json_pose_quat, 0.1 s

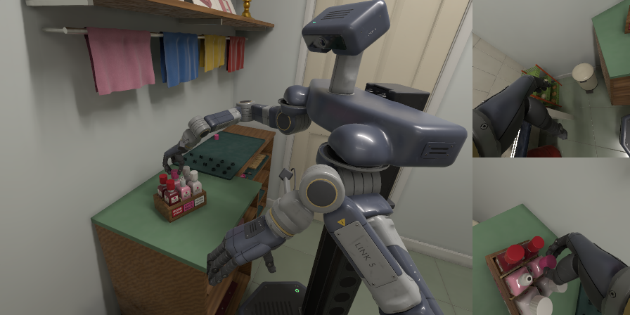R 541 -258 165, 0 0 -100, 95 -30 0, 24, tips 14 29 124, 24 67 125, 6 68 125, -10 42 56, -22 42 51. L 293 294 264, 0 0 -100, -100 0 0, 96, tips 15 12 123, 21 -106 124, 4 -106 125, -13 -107 122, -28 -104 102. Base. Camera 336 617 678, -5 -89 -45, -100 4 4
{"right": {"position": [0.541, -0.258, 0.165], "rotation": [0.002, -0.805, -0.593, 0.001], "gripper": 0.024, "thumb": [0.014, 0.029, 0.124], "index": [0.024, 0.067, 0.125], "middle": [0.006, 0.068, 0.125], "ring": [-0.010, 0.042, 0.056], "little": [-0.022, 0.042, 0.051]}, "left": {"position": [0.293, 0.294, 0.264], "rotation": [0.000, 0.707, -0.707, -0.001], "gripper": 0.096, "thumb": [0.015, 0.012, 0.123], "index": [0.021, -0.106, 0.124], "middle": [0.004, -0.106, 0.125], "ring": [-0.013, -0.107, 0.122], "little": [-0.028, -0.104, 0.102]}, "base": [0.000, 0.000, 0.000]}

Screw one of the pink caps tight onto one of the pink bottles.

{"right": {"position": [0.542, -0.259, 0.164], "rotation": [0.002, -0.921, -0.389, 0.001], "gripper": 0.009, "thumb": [0.017, 0.051, 0.115], "index": [0.022, 0.054, 0.121], "middle": [0.006, 0.058, 0.121], "ring": [-0.011, 0.042, 0.057]}}
